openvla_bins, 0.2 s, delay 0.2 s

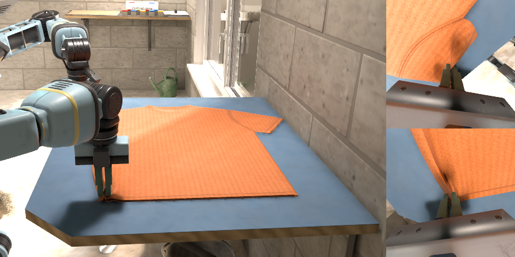R -197 137 989, -3 93 36, 99 -2 13, 6. L -357 -43 1422, -3 94 35, -82 18 -55, 4. Base. Camera 1302, 3 -94 -35

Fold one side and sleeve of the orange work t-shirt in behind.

131 122 126 128 128 128 17 139 112 124 127 141 133 3 128 128 128
